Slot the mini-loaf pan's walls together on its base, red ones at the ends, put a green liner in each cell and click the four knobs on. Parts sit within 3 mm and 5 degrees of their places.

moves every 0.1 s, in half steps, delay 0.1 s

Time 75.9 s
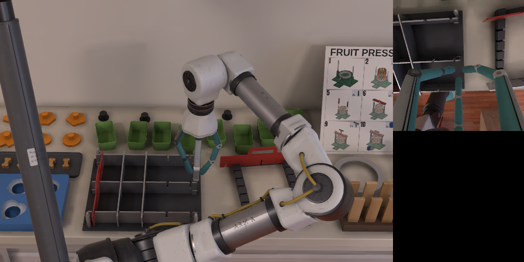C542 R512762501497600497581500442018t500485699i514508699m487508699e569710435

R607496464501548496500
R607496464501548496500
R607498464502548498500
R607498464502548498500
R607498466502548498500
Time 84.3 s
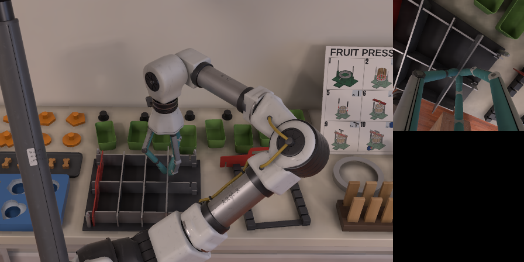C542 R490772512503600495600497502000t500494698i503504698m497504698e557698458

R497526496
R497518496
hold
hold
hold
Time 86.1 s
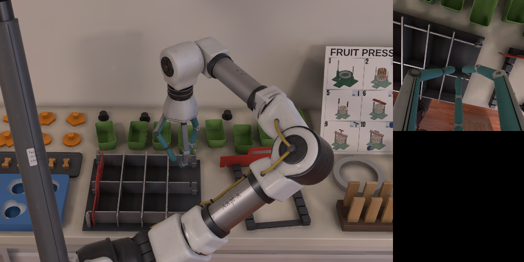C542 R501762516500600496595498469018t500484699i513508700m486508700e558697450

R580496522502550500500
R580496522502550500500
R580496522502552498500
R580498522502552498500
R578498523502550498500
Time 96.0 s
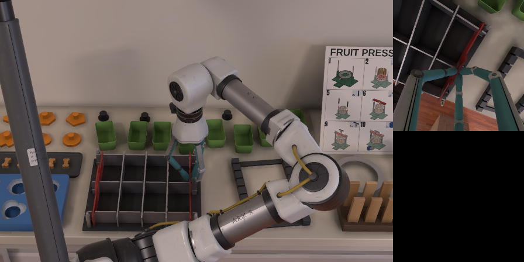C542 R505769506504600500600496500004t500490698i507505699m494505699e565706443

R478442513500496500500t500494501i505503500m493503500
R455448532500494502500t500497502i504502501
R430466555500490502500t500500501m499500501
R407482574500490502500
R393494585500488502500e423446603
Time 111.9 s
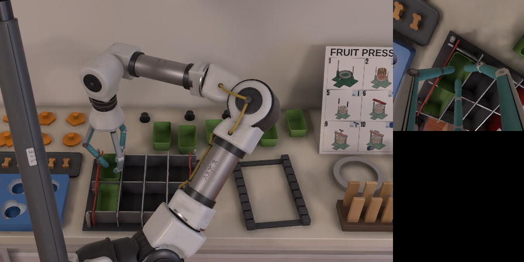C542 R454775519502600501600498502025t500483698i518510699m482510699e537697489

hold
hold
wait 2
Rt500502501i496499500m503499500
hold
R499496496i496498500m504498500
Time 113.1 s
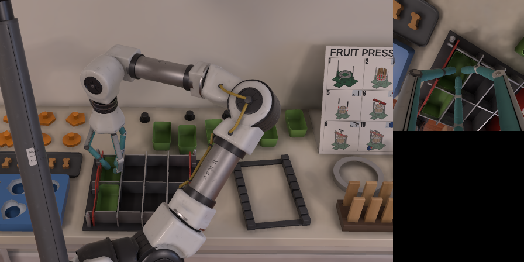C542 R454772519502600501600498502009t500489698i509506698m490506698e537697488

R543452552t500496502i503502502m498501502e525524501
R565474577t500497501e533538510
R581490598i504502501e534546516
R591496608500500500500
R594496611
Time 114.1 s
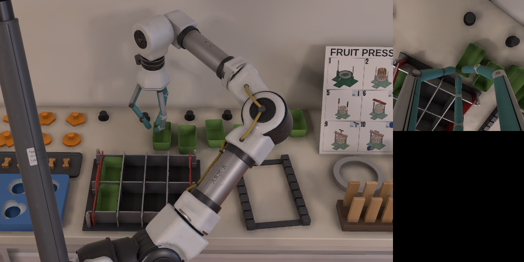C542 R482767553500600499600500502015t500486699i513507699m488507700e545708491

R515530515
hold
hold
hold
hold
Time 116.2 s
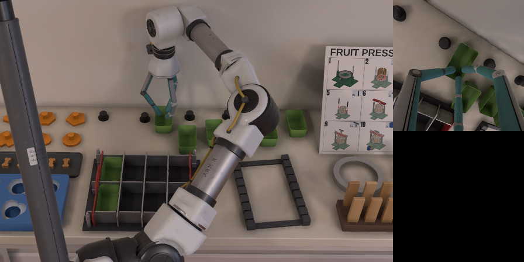C542 R485772571500600500600500502015t500486699i513507699m488507700e538708498

R502532502
R500530500
R500518498e506520509
R500508498
hold
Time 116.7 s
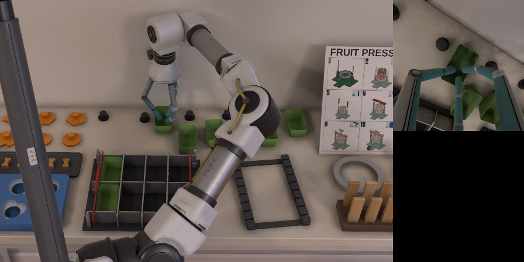C542 R486777572500600500600500502015t500486699i513507699m488507700e539711499

hold
R497496496
hold
R498498490
R500498478
R499498465
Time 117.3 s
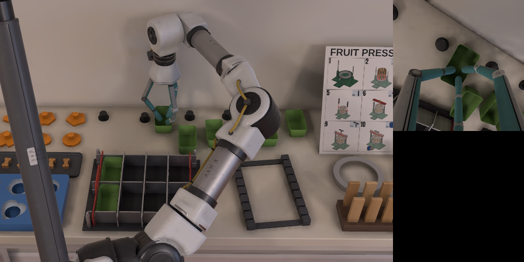C542 R485778571500600500600500502015t500486699i513507699m488507700e540711499

R500498459
R499498464
hold
hold
hold
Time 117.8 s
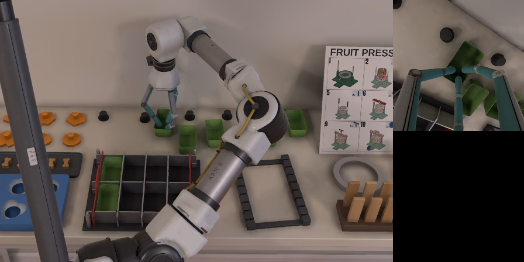C542 R486778565500600500600500502015t500486699i513507699m488507700e543712496

hold
R501496506500504500500
R501498516500510500500
R503498524500512500500
R503498526500514500500
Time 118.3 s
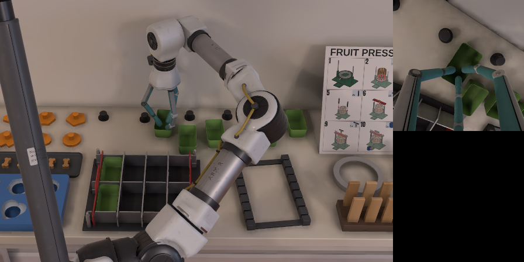C542 R486778567500600500600500498015t500486699i513507699m488507700e542711497

R502498518
hold
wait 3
Rt500498500i502501500m498501500
hold
Rt500498500i502501500
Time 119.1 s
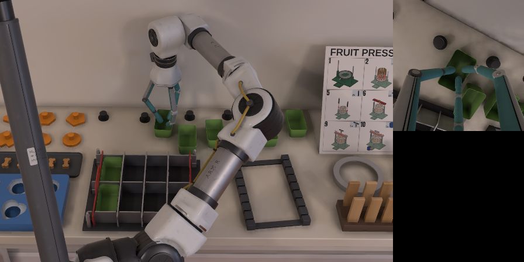C542 R486778570500600500600500494019t500484699i515508699m486508700e540711498

Rt500497500i502501500m498501500
Ri502502500
Rt500497500i502502500m498501500
Rt500497500i502502500m498501500
Ri502502500m499502499
Rt500496501
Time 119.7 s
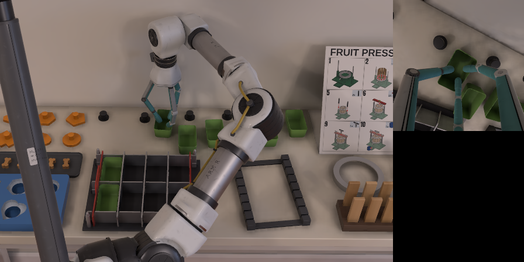C542 R486778570500600500600500494023t500482699i516509699m485508699e540711498

Rt500495502i503504501m499503500
Rt500495501i503505501m497505501
hold
hold
R499478494
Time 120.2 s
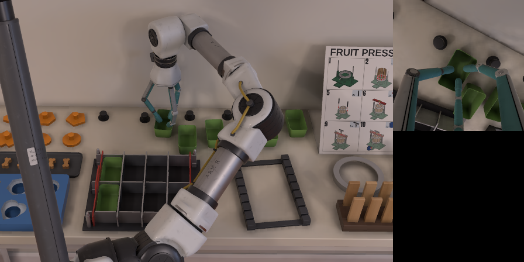C542 R486778570500600500600500494023t500483699i517509699m484509699e540711498

R498456488
R491432465
R483420438500498500500
R479426406
R474440385500496500500
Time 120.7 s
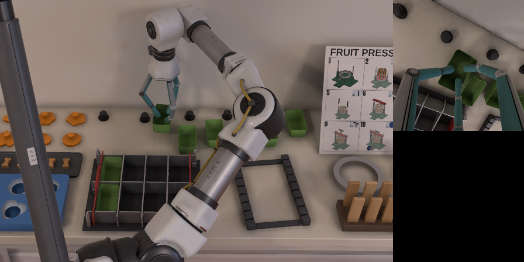C542 R484767562500600500600500495023t500483699i517509699m484509699e542707493

R472460371500496500500e541500459
R468476364498496498500e541506461
R468488362498496498500e540512465
R467494360498496498500
R470496361
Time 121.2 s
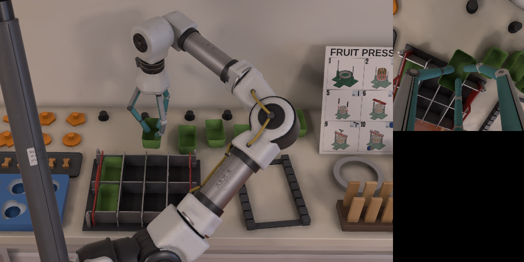C542 R479762536501600500600499497023t500483699i517509699m484509699e550707484

R469496359498496500500
R469498359498496500500
R468500362498496500500
R468502366498496498500
R470504371498496498500
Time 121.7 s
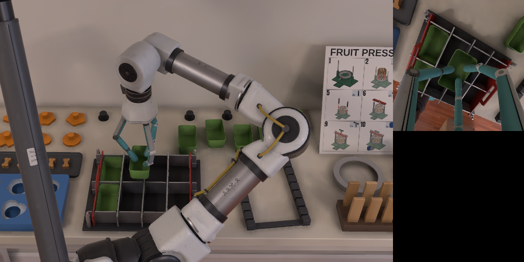C542 R473762508501600500600499500023t500483699i517509699m484509699e554706477

R476506393
R483510418
R490508451
R495504475
hold
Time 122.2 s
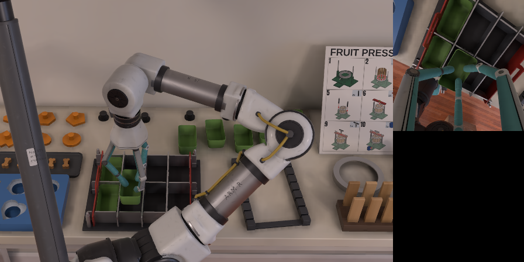C542 R470764493501600500600499501023t500483699i517509699m484509699e554704474

hold
hold
hold
R497506496500498500500
R497516496502498500500
R497530496
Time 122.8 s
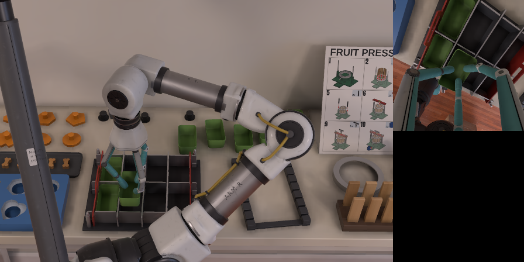C542 R469765493501600500600499502023t500483699i517509699m484509699e555704474

R498542498
R500546498
R500546498
R499538496e509526516
R497530496
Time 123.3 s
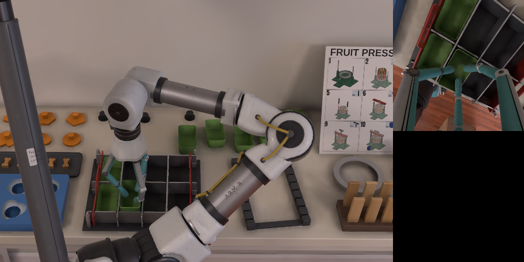C542 R469774493502600500600498502023t500483699i517509699m484509699e555707476

R497518496
hold
hold
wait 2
Rt500503501i497499501m502499501
R500496498
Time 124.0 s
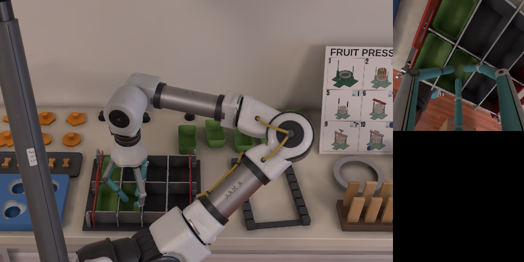C542 R469776493501600500600499502023t500483699i517509699m484509699e556708477

Ri496498500m503498500
R500492498t500503499i495497498m504497499
R498476498t500499500i499499500m501499500
R500458500t500499500
R504444509
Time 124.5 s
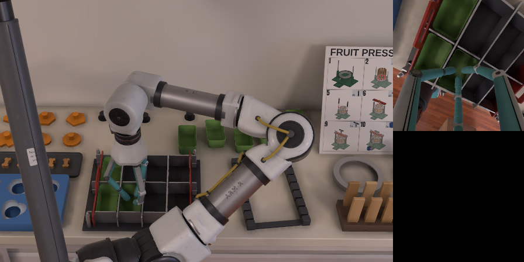C542 R469774493501600500600499502016t500485699i513507700m487507699e556708477

R513440524500498500500
R529452553
R545470581
R560486604
R567496617500500500500
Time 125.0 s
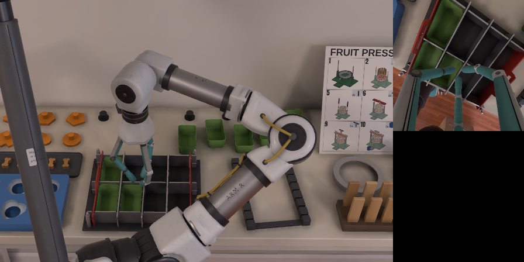C542 R476765504501600500600499503016t500485699i513507700m487507699e558710476

R570498621
R570500622502500500500
R570498622
R572498624502500500500
R570498624
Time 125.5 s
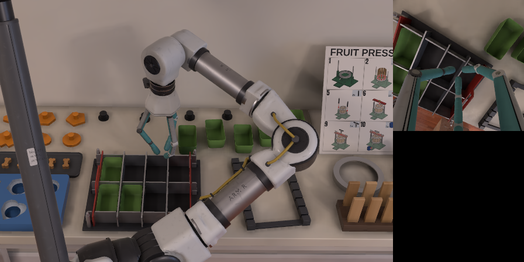C542 R490765530500600499600500503016t500485699i513507700m487507699e559716480

R570498621502498500500
R563504610e488510529
R554510593e487508527
R538524564
R522534538
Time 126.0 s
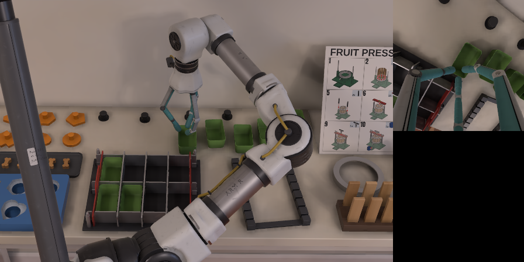C542 R502767551500600499600500504016t500485699i513507700m487507699e557717484

R509530516
hold
hold
hold
hold
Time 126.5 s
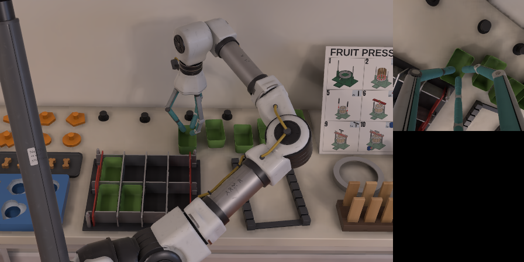C542 R503772554500600500600500504016t500485699i513507700m487507699e557719485

R497512496
R497526495500502502500
R497534495
R499532496
R499522496
hold
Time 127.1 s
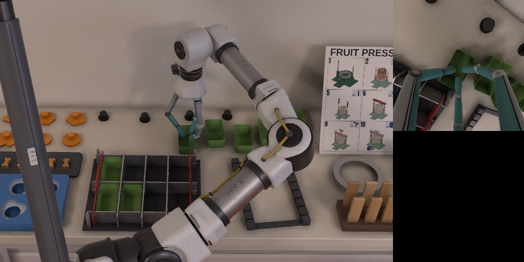C542 R503777553499600500600501503016t500485699i513507700m487507699e559722485

hold
hold
hold
Rt500497500i502501500m498502500
hold
Rt500497500i502501499m498502500
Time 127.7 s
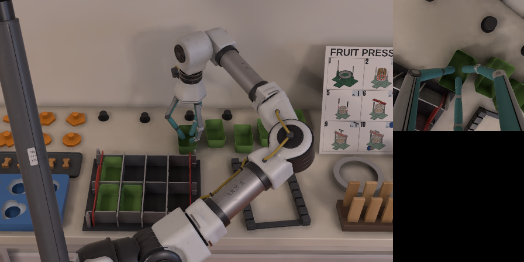C542 R503778553499600500600501503020t500483699i514508700m486508699e559722485

Rt500497500i502501499m497501500
Rt500497500i502502500
Rt500496500i503503500m497502500
Rt500495501i504504501m497503500
Rm497504500
Ri503505501m497506501
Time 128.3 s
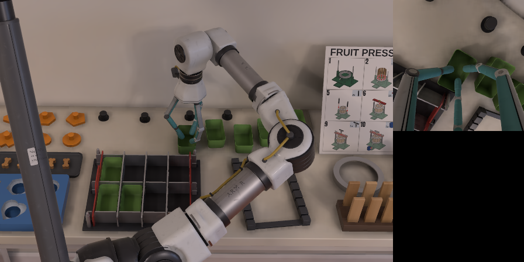C542 R503778553499600500600501503024t500482699i517509699m483509698e559722485

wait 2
R497476496
R495454495
R487422484
R473404469
R453404448
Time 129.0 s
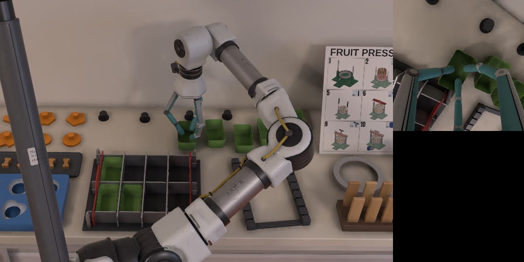C542 R502771552499600500600501503024t500483698i517509699m483509699e557717484

R432418428500500498500e478460494
R417446413
R409468402500502498500
R404486399
R403496395
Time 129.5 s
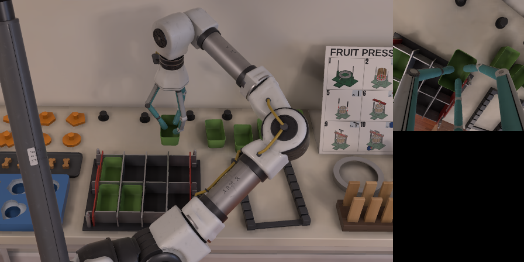C542 R488758538500600501600500503024t500483698i517509699m483509699e553709482

R404506399
R411516406
R432528426
R453532448500500500500
R476526470
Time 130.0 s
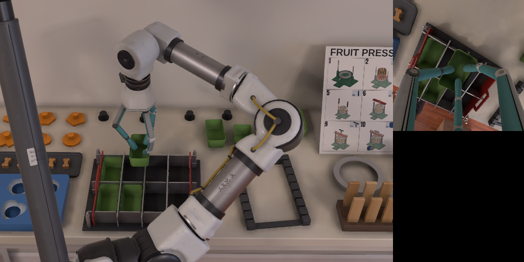C542 R471761520501600501600499502024t500483698i517509699m483509699e549703481

hold
hold
hold
hold
R500506498498502500500
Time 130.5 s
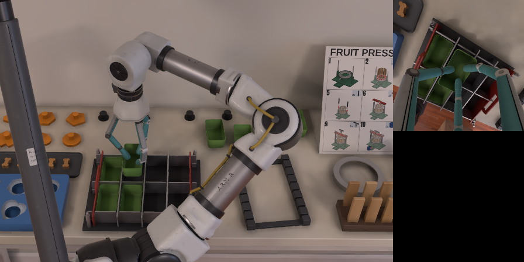C542 R469764517501600501600499502024t500483698i517509699m483509699e549703481

R500516498
R500530498e507522515
R500542498
R500546498
R500546498
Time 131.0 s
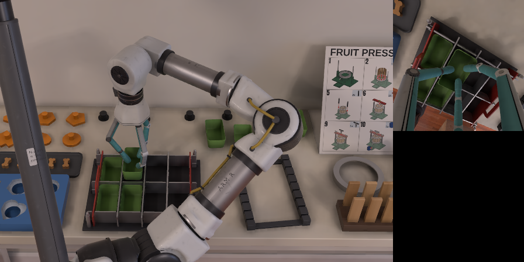C542 R469769517501600500600499501024t500483698i517509699m483509699e550706483

R499540496
R497530496
R497518496
hold
hold
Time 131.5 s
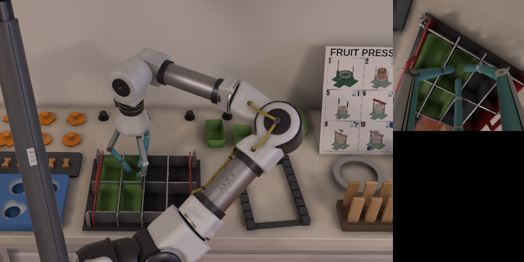C542 R469776517501600500600499501024t500483698i517509699m483509699e551708484

hold
R500498498
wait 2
Rt500500501i499500501m501500501
R498496498t500502501i497499501m503499501
Rt500503501
R498492498t500501500m502499500
R499476496t500506498i493496497m507496497
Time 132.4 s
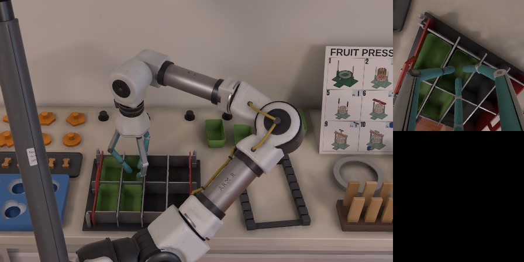C542 R469776517501600500600499501019t500485700i515508700m486508700e551708484

R502458498t500501500i498499500m502499500
R509442504t500499501
R522438516500498500500
R548452537t500499500
R573472557500496500500
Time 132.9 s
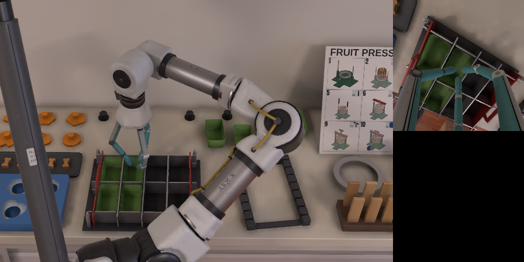C542 R471768519500600500600500502015t500486700i512507700m488507699e551707482

R594488573
R607494582500496500500
R611496585500496500500e533554503
R611498585500496498500e527548505
R611498585502496498500e520540506
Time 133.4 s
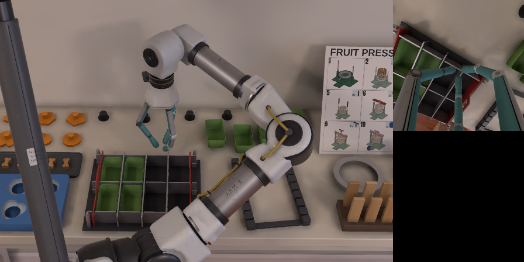C542 R490765535499600499600501504015t500486699i512507700m488507699e559717481

R611498585502496498500e511528506
R612498587502496498500e504510501
R611498585502496498500e496498503
R602502577502496498500
R585510564502496500500
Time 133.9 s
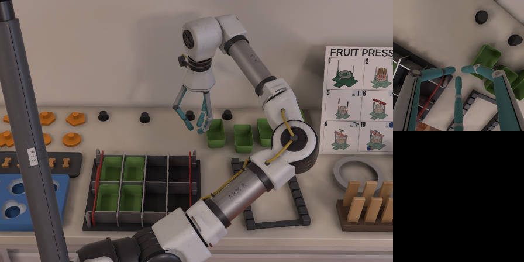C542 R513766553500600499600500507015t500486699i512507700m488507699e560719482

R560524545
R536536525
R514528509
R504516501
hold
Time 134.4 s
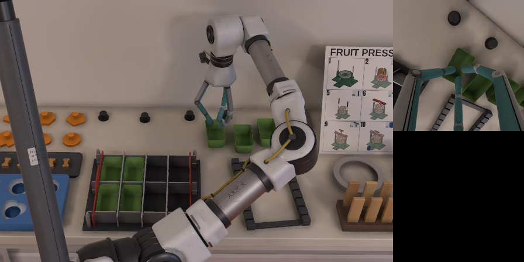C542 R523771561499600499600501509015t500486699i512507700m488507699e560722483

hold
hold
hold
R498512498
R498526498502498498500
R498536498
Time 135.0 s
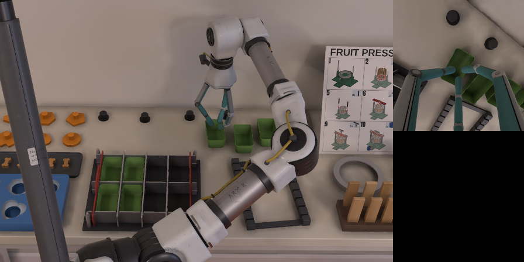C542 R523772561500600500600500509015t500486699i512507700m488507699e561722483

R497532496
R497520496
R499510496
hold
hold
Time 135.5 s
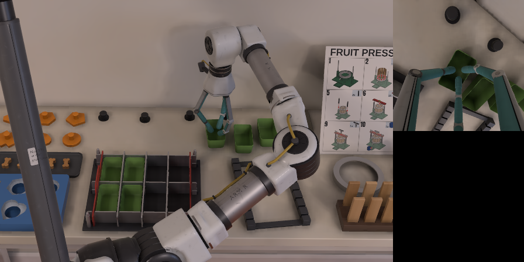C542 R523778561501600500600499510015t500486699i512507700m488507699e562725482

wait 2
Rt500498500i502501500m498501500
hold
Rt500498500
Rt500498500i502501500m498501500
Rt500497500m498501500
Ri502501500m498501500
Rt500497500i502502500m498502500
Ri501502499
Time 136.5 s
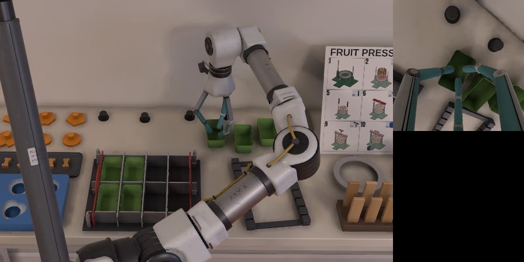C542 R523778561501600500600499510022t500482699i515508699m485508699e562725482

Ri501503500m498503500
Rt500495501i502504500
Ri503505501m498504500
Rm497505501
Rm497505501
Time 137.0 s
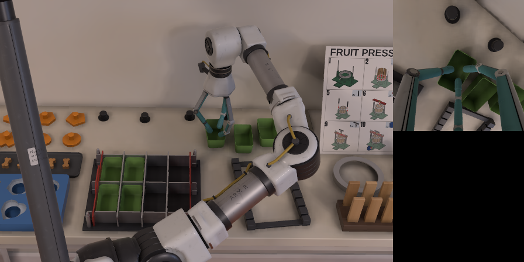C542 R523778561501600500600499510023t500483699i516509699m484509698e562725482

hold
R497486496
R497466495
R490438482
R480412463500502500500
R465404438e491454475
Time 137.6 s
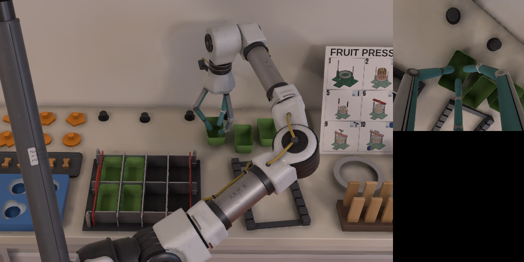C542 R522773560501600500600499510024t500483699i516509699m483509699e561721482

R450414414500504500500e495444456
R438434394e498438439
R433456381500504500500e499438427
R429474374500504500500e506458431
R429488372498506500500
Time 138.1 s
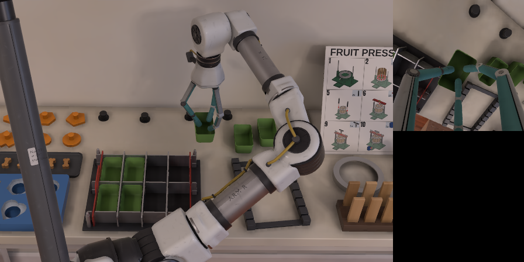C542 R511759542501600501600499507024t500483698i517509699m483509699e561710469

R427494372
R427498372498504500500
R427500372498504500500
R427502372
R427506374498504500500
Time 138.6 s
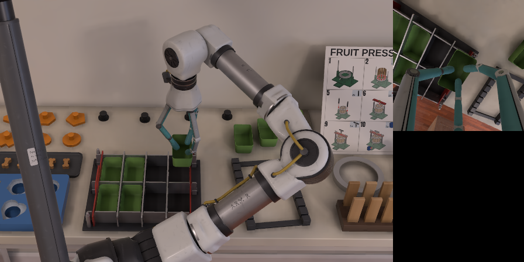C542 R497758516501600501600499504024t500483698i517509699m483509699e563708460

R430512378
R439520392500504500500
R455528417
R471528449498502500500
R484520473
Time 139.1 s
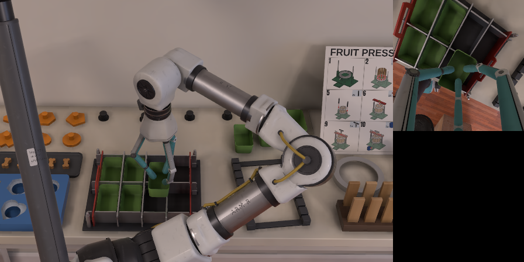C542 R485762495502600501600498502024t500483698i517509699m483509699e563705456

hold
hold
hold
hold
R500506500
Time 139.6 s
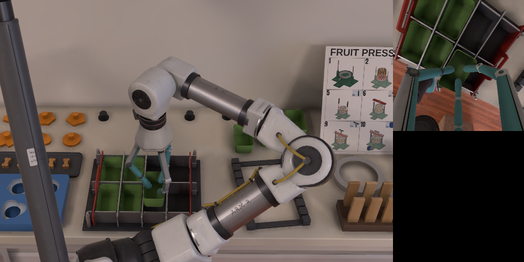C542 R484764493502600500600498502024t500483698i517509699m483509699e563705456

R500514500502500498500
R500530500
R498540498
R497546496
R499546496
